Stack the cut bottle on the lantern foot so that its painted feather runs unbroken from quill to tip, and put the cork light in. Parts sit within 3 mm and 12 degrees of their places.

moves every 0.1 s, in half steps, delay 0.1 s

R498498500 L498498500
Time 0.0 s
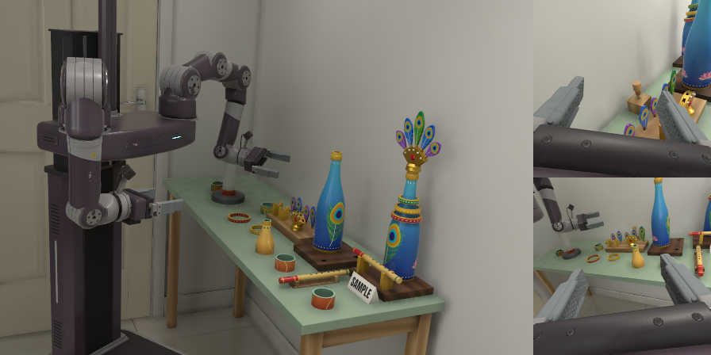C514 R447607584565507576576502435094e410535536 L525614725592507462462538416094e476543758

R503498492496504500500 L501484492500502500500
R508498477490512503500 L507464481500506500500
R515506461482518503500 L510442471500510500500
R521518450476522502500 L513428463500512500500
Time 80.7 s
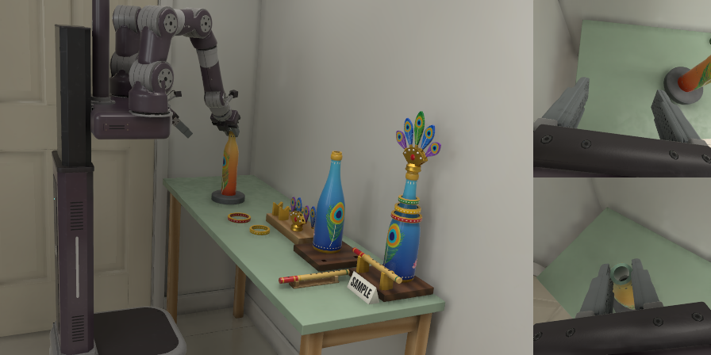C514 R477597776526564573594500466026e444499708 L429609820571567520527500404081e386502798

R500500498500500500516
hold
hold
hold
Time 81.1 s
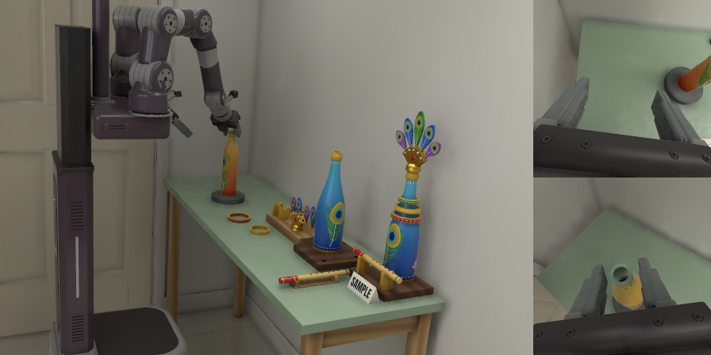C514 R477597776526564573594500466042e444499708 L429609820571567520527500404081e386502798

R498496494500500500508
R492484474
R490476451500502500500
R511486429500510500500
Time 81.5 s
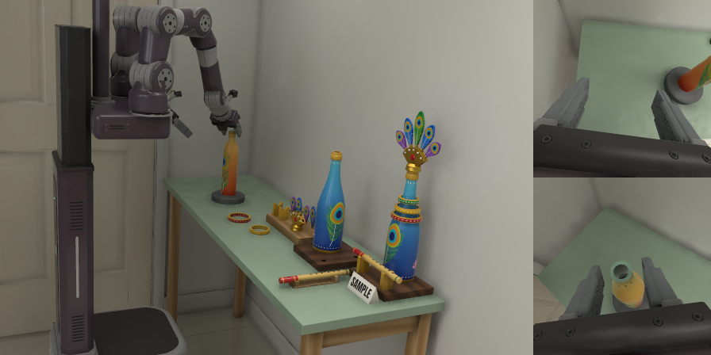C514 R476596774526564572594500466050e443498706 L429609820571567520527500404081e386502798

R540500417500518500500
R560512417500520500500
R569522423500522500500
R573526425500524500500
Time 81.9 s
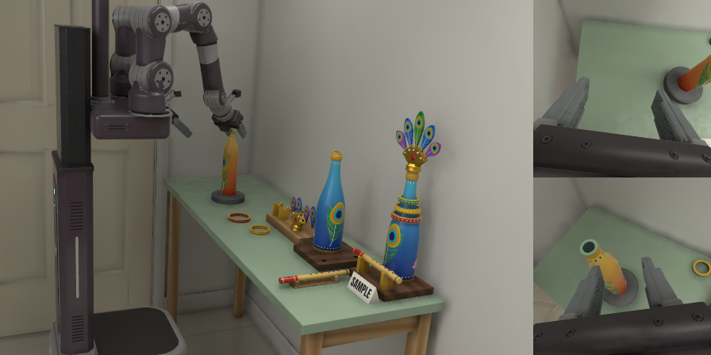C514 R483595758534563570590500456050e446495699 L429609820571567520527500404081e386502798

R575526426500524500504
R575528426500524500500
R575528428500524498504
R575528428498524498500
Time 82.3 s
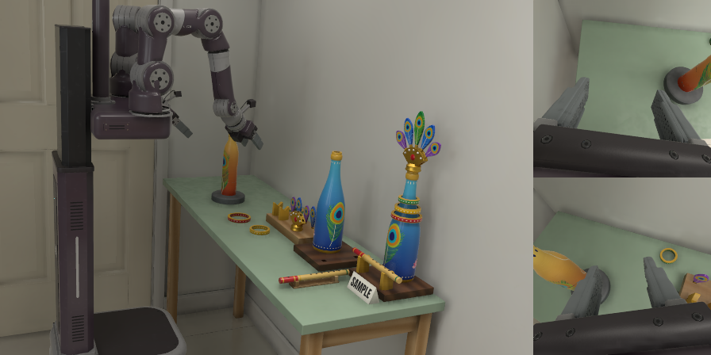C514 R499601743544563563582501442054e454500693 L429609820571567520527500404081e386502798

R575528428498524500500
R575528428500524500500
R575528428500524498504
R575528426498524498500
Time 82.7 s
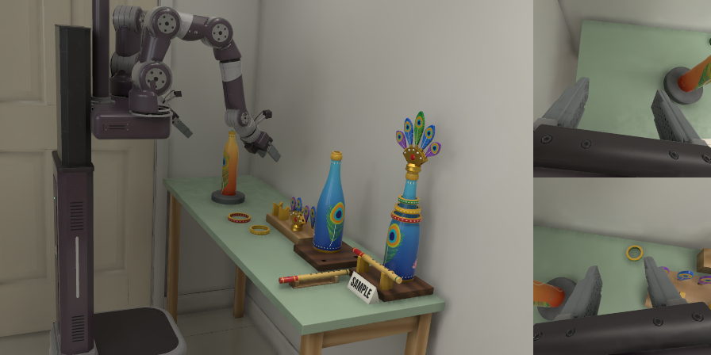C514 R516608728554563555571501429056e463506688 L429609820571567520527500404081e386502798

R575528426498524500500
R573528427500526500500
R573526427500526498500
R573526427498524498500
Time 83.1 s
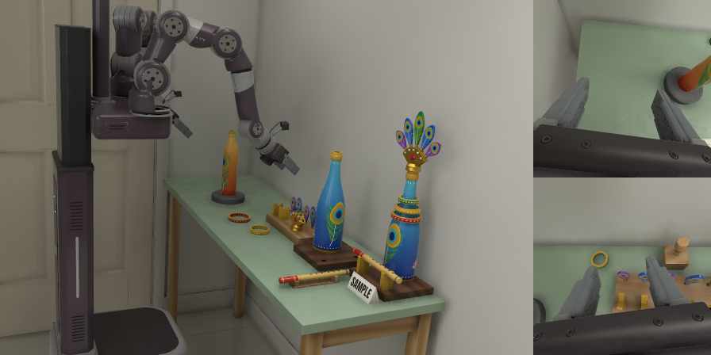C514 R532614713563563545558501418060e471513681 L429609820571567520527500404081e386502798

R571526429498522498500
R560522440500520498500
R545516453500516500500
R524508472498510500500
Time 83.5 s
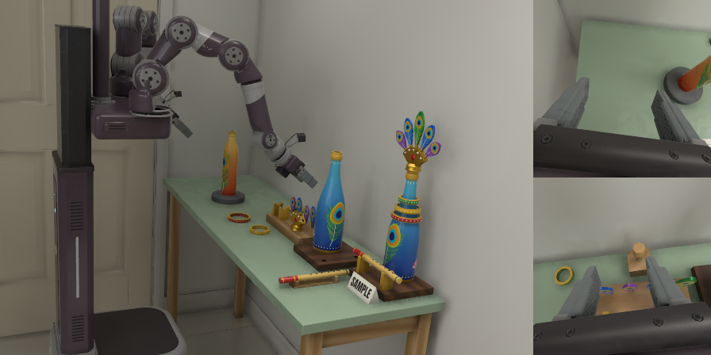C514 R547620698570563535544500410060e478521676 L429609820571567520527500404081e386502798

hold
R500498498
hold
R502500500
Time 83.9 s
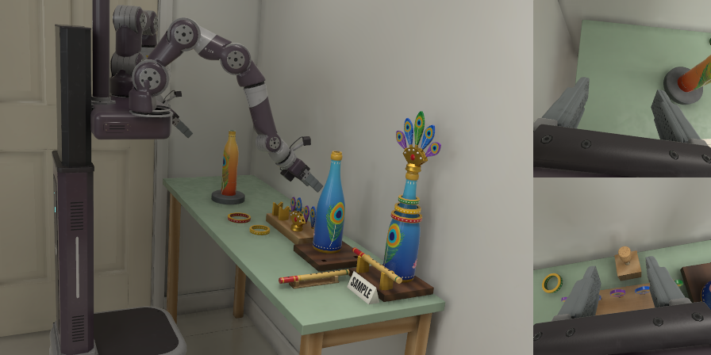C514 R550621695571563531540500409060e479522675 L429609820571567520527500404081e386502798

R512510503497500508500
R523520506493500517500
R531530512492500523500
R537534515490500527500
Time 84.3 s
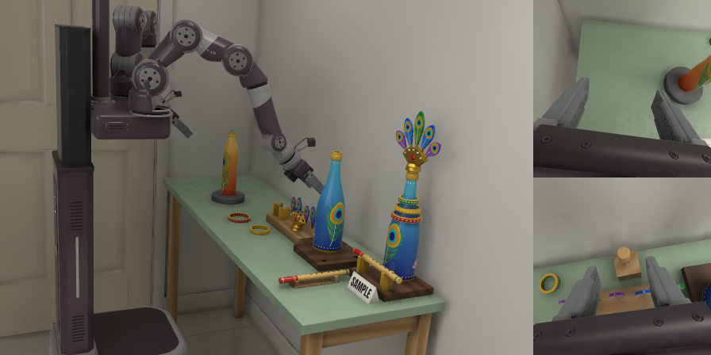C514 R553624696567568530540500409060e481524676 L429609820571567520527500404081e386502798

R535534514488500525500
R529530510488500523500
R527530508491502519500
R529534508495502510500
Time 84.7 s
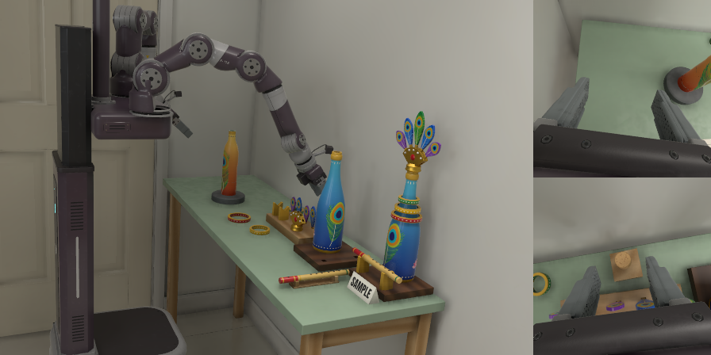C514 R561632699552582524541500409060e491527680 L429609820571567520527500404081e386502798

R527534508498500504481
R517524507500500500500
R508514505
R504504502
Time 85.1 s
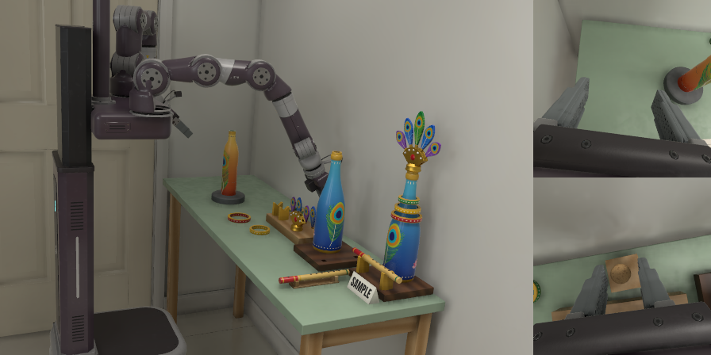C514 R566639701548585521540500408041e497534682 L429609820571567520527500404081e386502798

hold
hold
R498498500500500500460
R498498500
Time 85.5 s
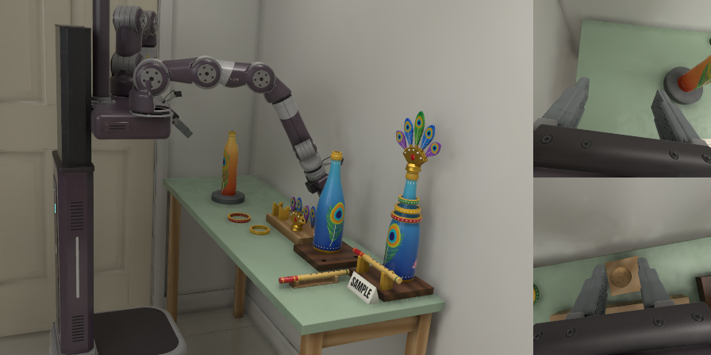C514 R567640701548585521540500408041e497536683 L429609820571567520527500404081e386502798

hold
hold
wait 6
R498468500
R496438500
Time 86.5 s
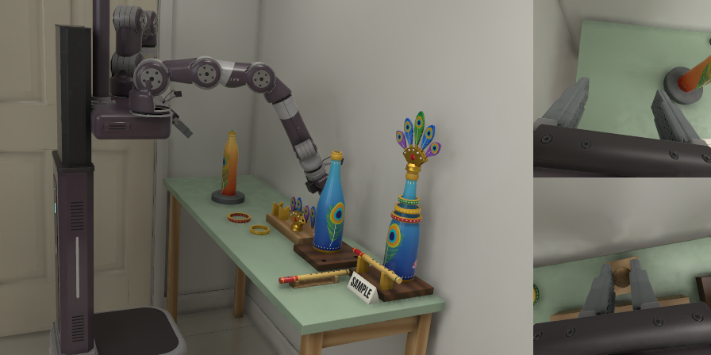C514 R567640701548585521540500408023e497536683 L429609820571567520527500404081e386502798

R494414500500498500500
R488402503500496500500
R471402514500488500500
R452412530500478502500
